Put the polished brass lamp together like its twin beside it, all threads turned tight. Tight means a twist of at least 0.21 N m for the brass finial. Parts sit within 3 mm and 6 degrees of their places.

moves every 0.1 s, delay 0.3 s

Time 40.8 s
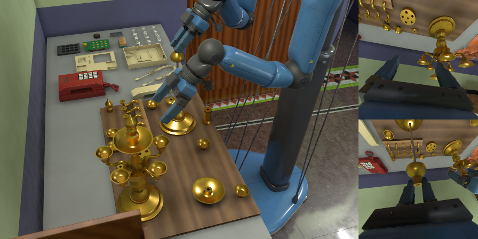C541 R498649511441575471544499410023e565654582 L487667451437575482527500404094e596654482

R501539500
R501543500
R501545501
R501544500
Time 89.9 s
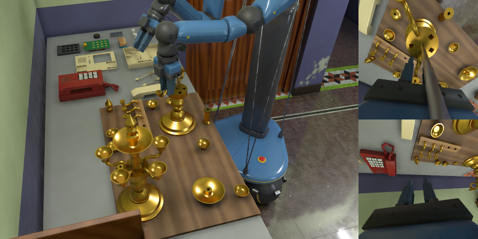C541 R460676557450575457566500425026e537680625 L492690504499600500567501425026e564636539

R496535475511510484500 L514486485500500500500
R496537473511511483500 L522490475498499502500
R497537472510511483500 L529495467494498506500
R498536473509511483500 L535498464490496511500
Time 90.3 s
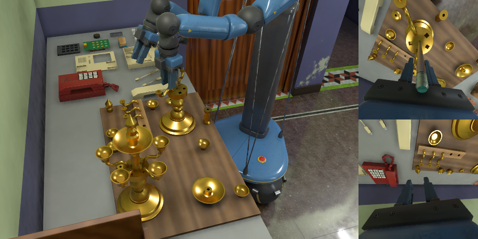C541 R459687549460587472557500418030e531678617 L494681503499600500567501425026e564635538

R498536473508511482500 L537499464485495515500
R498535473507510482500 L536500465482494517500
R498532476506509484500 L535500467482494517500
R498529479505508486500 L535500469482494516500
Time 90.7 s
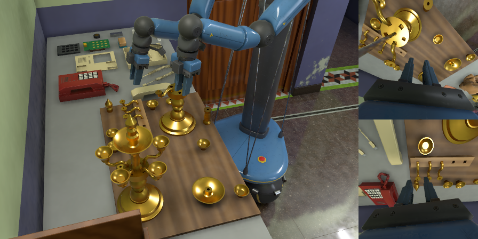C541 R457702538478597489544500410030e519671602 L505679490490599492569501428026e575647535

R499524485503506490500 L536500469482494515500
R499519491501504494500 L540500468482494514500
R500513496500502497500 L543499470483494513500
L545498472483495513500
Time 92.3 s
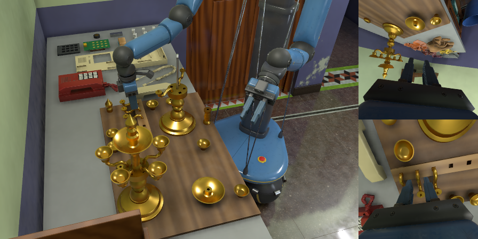C541 R456722525508600502527500404030e503654583 L556678453452550428583500445026e625678557

R500508500
R500504500
hold
hold
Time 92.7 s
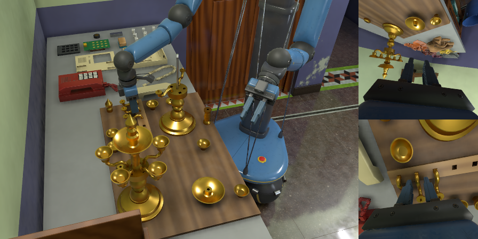C541 R456728525508600502527500404030e503653583 L556679453452550428583500445026e625678557

hold
hold
hold
R500498500 L500498500
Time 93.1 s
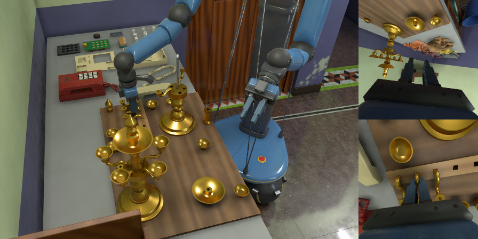C541 R456728525508600502527500404010e503653582 L556679453452550428583500445026e625678557

R500493500e499492500 L500493500e500493500
R500486500e499484500 L500485500e501485501
R500479501e499479500 L501479501e500480500
R501473501e500480501 L501475501e500479499
R500472501e501480501 L501473500e499478499
R500475500e500479500 L500475500e499479499
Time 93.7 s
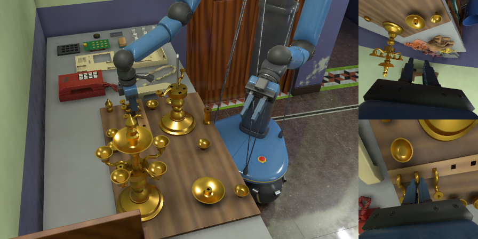C541 R456725524508600502527500404010e502649582 L555675453452550428583500445026e625675557

R500479500e499479500 L500479500e500480500
R501481500e499479500 L500480500e500480501
R501480500e500479500 L500480500e500479501
R500478500e500479500 L500479500e500479500
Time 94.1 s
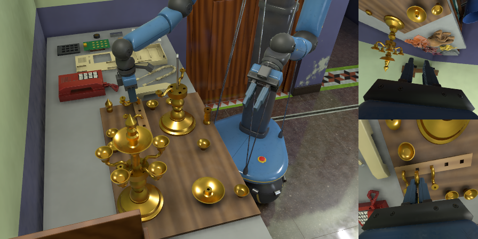C541 R456715525508600502527500404010e503640583 L556665453452550428583500445026e625666557

R500479501e499479500 L500479501e500480500
R500481501e499479500 L500480501e501480501
R500484500e499477499 L500484500e502480502
R500490500e499483498 L500491500e502486502
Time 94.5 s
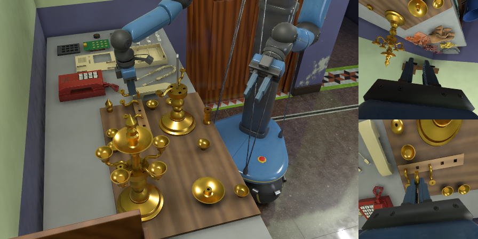C541 R456705524508600502527500404010e503631583 L556655453452550428583500445026e625657557

Re499494499 L501498500e501495501
hold
hold
hold
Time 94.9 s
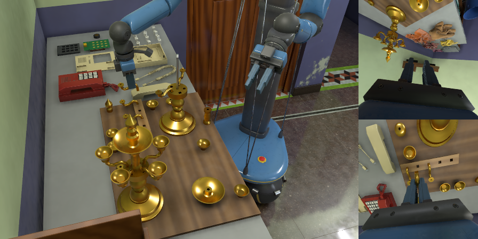C541 R456699525508600502527500404010e502622582 L555649453452550428583500445026e625648557

hold
R504494493500494500500
R508487485500488500500
R512479476500480501500
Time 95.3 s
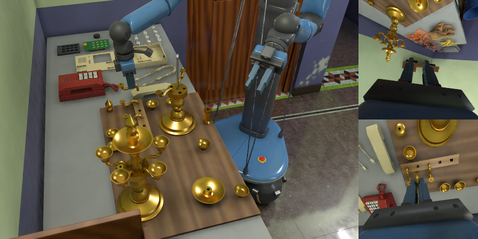C541 R456699525508600502527500404010e502622582 L556649453452550428583500445026e625648557

R517474469499473501500
R521470465499468500500
R523470466499467500500
R525471468499467501500
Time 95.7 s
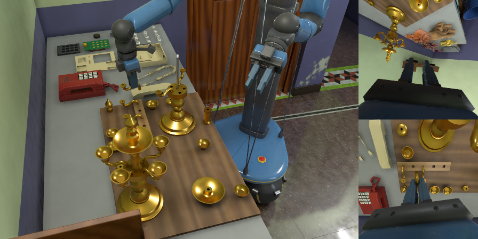C541 R460692517507600504549500413010e503620578 L556649453452550428583500445026e625648557

R526473471499467501500
R528475474499466500500
R530477477499466500500
R533480482499467500500
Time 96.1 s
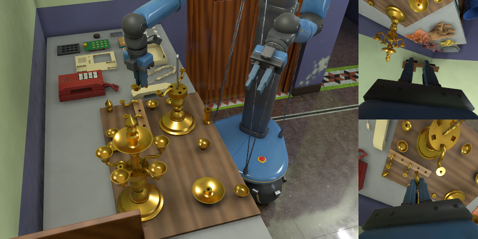C541 R471680502503600505585500447010e508614569 L556649453452550428583500445026e625648557

R537483487499467500500
R541488496499467500500
R543493503499467499500
R542497509499467499500 L500499501
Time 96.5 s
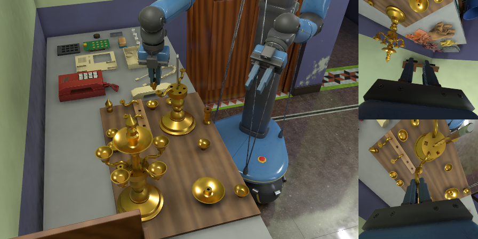C541 R482671493501600505599500490010e515611564 L556649453452550428583500445026e625648557

R540500512499467499500
R534503514499467499500
R526505515500467499500
R518508517500466499500
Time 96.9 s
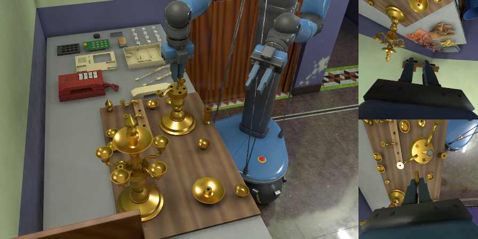C541 R500668494499600503592500539010e525621568 L556649453452550428583500445026e625648557

R511510518499466499500
R504513519499467499500
R499514520500467499500
R496516520500468499500
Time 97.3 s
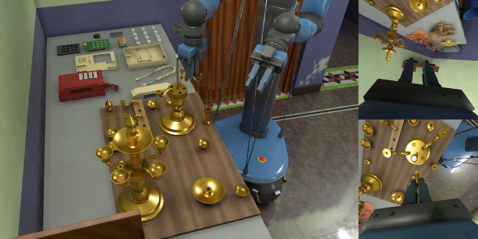C541 R513670500499600501561500579010e532629575 L556649453452550428583500445026e625648557

R496517519500470499500
R497517514500478500500
R498515508500486500500
R500509504500493500500
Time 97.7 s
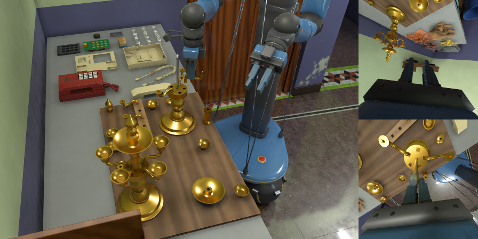C541 R513677510500600500510500599010e533636584 L556649453452550428583500445026e625648557

hold
hold
hold
hold
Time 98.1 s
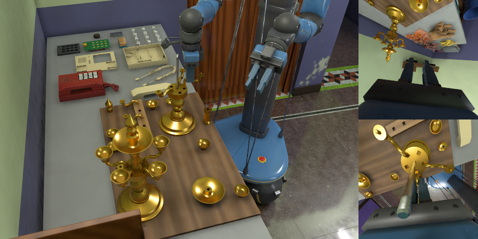C541 R512683513500600500491500600010e533638589 L556649453452550428583500445026e625648557

hold
R500501500
R500503500
R499504500500501501500
R499505500
R500505500
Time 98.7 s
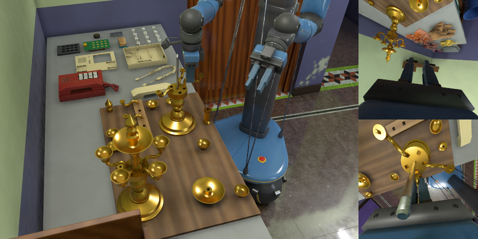C541 R512683513500600500492500600010e533639589 L556649453452550428583500445026e625648557

R501505501
R501505501
R500506501
R500506500
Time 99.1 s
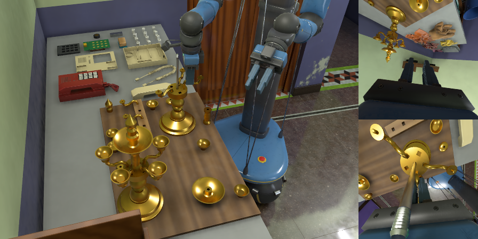C541 R512685513499600500492500600010e533639589 L556649453452550428583500445026e625648557

R500505500
R500504500
R500504501
hold
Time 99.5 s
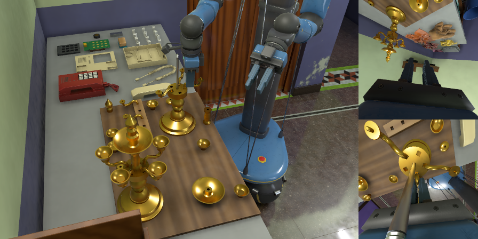C541 R512688513499600500492500600010e534639590 L556649453452550428583500445026e625648557

hold
hold
R500500500500500500516
hold
hold
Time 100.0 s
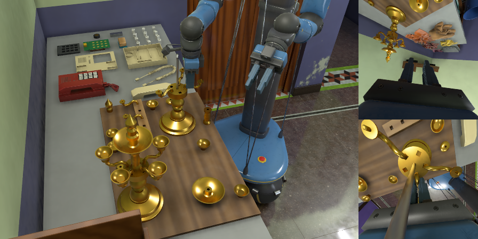C541 R512689513499600500492500600010e534639590 L556649453452550428583500445026e625648557

hold
R500497500
R500490500
R500482500500501500500
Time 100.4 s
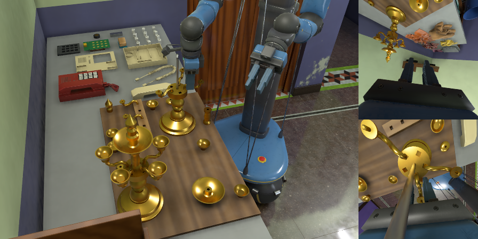C541 R512689513499600500492500600026e534639590 L556649453452550428583500445026e625648557

R499480499500504500500
R498481497500510500500
R496482494500519500500
R494484491501526501500
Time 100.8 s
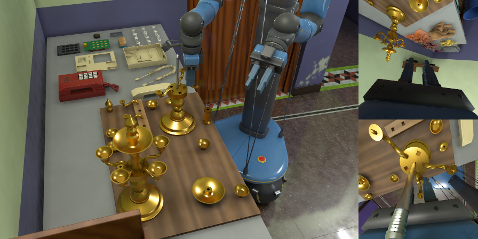C541 R512685513499600500493500600026e533639589 L556649453452550428583500445026e625648557

R493485489501530501500
R492486489500533501504
R491487489500534501500
R490487489501533501500
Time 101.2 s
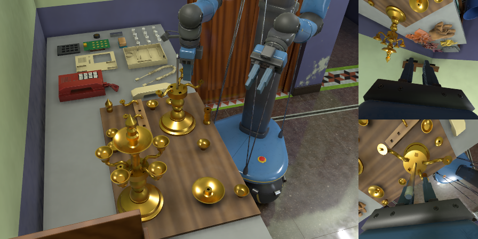C541 R510677510498600501525500597026e532636585 L556649453452550428583500445026e625648557

R487489490501533500500
R483492492500534500500
R478495493501534501500
R473497494501534501500
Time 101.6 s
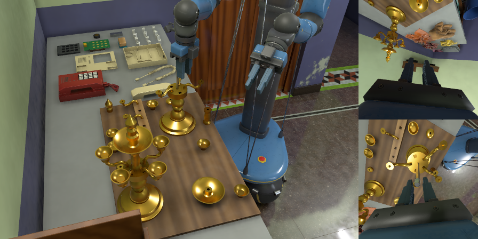C541 R506671505498600502569500573030e530632579 L556649453452550428583500445026e625648557

R467500496501533500500
R462504498500533500500
R458507500500534501500
R457509503501534501500
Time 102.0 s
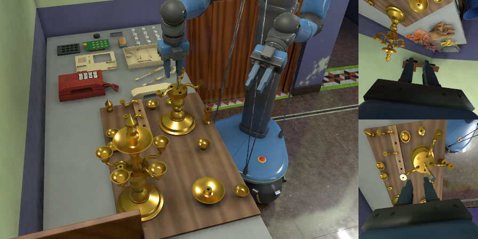C541 R495670502499600505596500529030e524626574 L556649453452550428583500445026e625648557

R461510505501533500500
R467510508501533500500
R473509510501534500500
R478509511500534500500
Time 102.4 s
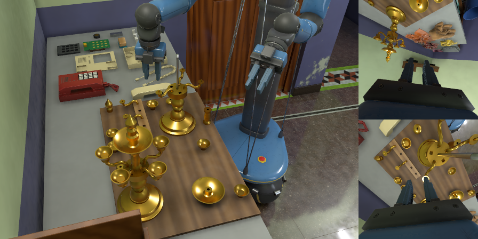C541 R477673502502600506598500478030e514619570 L556649453452550428583500445026e625648557

R481510512500533500500
R484510513501533500500
R487509513501532500500
R490508512500529499500
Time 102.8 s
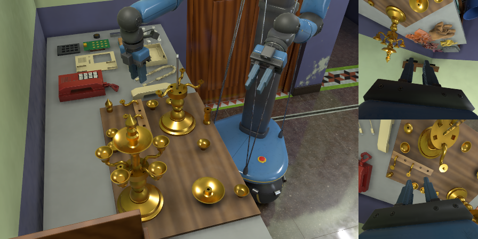C541 R465678507505600505574500433030e506614570 L556649453452550428583500445026e625648557

R492506510500523499500
R495504507500515500500
R498502503500507500500
R500500501500502500500
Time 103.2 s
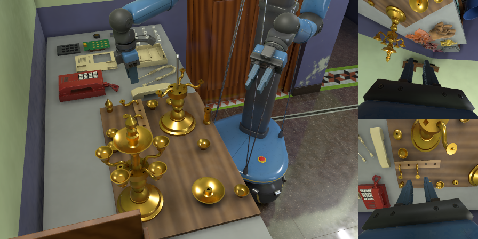C541 R460682512508600503537500407030e503615574 L556649453452550428583500445026e625648557

hold
hold
R501501500 L500500500
R501504500e501505500 L500503500e500504500
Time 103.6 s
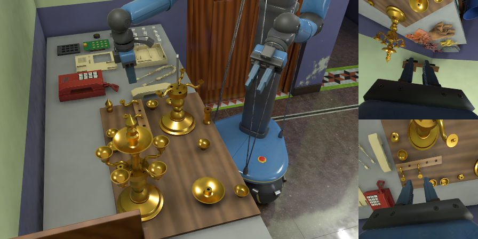C541 R459682513509600502527500404030e502616575 L556649453452550428583500445026e625648557

R500509500e500511500 L500509500e500510500
R500515500e500517500 L500516500e500517500
R500520500e500520500 L500521500e501520501
R500525500e500520500 L500525500e501521502
R500525500e500519499 L500524500e501521502
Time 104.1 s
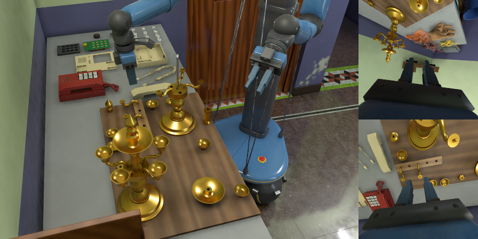C541 R459685513508600502528500404030e502618575 L556651453452550428583500445026e625650557

R500521500e500520500 L500521500e501521501
R500519500e500521500 L500519501e500521500
R500520500e500521500 L501520501e500521500
R500520500e500521500 L501520500e500521500
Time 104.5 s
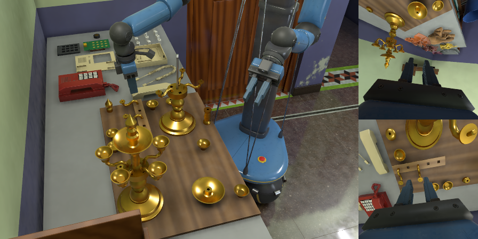C541 R459695513509600502528500404030e502627575 L556661453452550428583500445026e625659558

R500520500e500521500 L500520500e500521500
R500521500e500521500 L500521500e500521500
R500521501e500521500 L500520500e500521500
R500520500e500521500 L500520500e500520500
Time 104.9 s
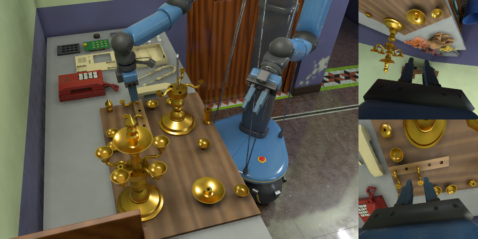C541 R459703513509600502528500404030e502636575 L556669453452550428583500445026e625669558

R500520500e500521500 L500520500e500521500
R500520500e500521500 L500521501e500521500
R500519500e500521500 L500519500e500521500
R500515500e501522501 L500515500e499520499
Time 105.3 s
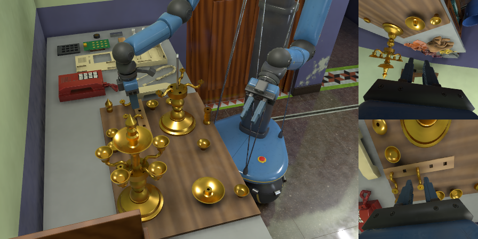C541 R459713513509600502528500404030e502645575 L556679453452550428583500445026e625678558

R500509500e501517501 L500508500e499515498
hold
hold
R501500501
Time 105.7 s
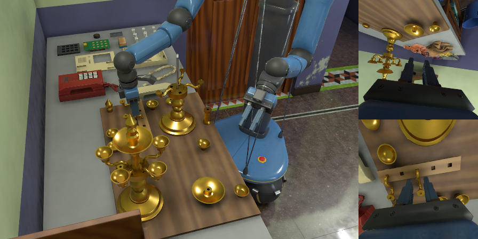C541 R459722513508600502528500404030e502655575 L556688453452550428583500445026e625687557

hold
hold
R500506500 L500501500
R501511500
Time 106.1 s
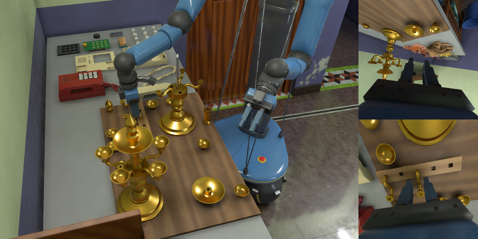C541 R459722513508600502528500404030e502656575 L556688453452550428583500445026e625689557

R501512501
R501511501500500501470
R500508500
R500505500
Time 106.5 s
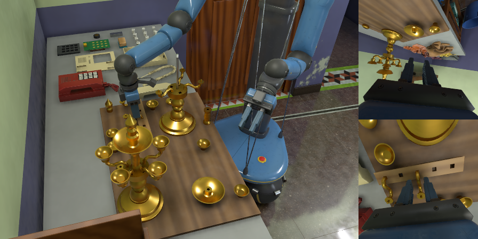C541 R459725513509600502528500404030e502656575 L556689453452550428583500445026e625689557

hold
hold
R500500500
hold
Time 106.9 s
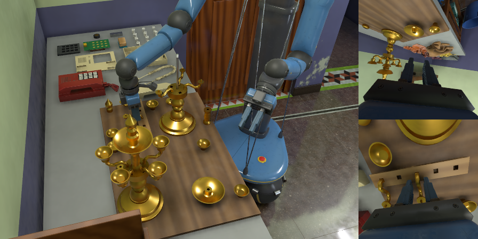C541 R459728513508600502528500404030e502656575 L556689453452550428583500445026e625689557

hold
hold
R500498500 L500499500
R500494500e499493499 L500494500e501494501
R500488500e499485499 L501487500e501487501
